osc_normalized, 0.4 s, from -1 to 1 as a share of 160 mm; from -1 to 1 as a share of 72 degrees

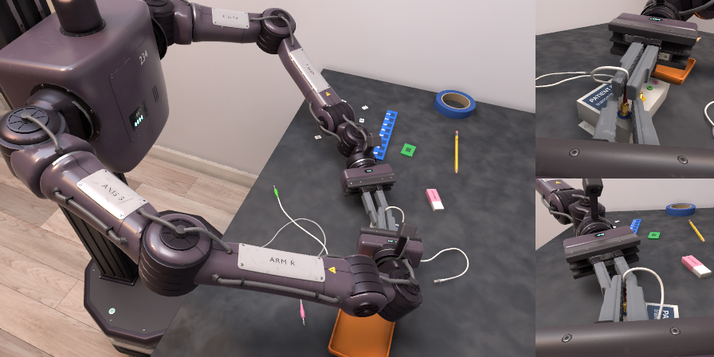R 667 -58 71, -6 97 -22, 100 6 0, 4. L 664 -49 45, 38 -90 -22, -92 -39 0, 15. Camera 546 -589 706, -16 66 -73, 97 23 0

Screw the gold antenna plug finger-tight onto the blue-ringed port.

[0.001, -0.003, 0.000, 0.000, 0.000, 0.000, 0.98, -0.019, -0.017, 0.008, 0.001, 0.002, 0.472, 0.73]
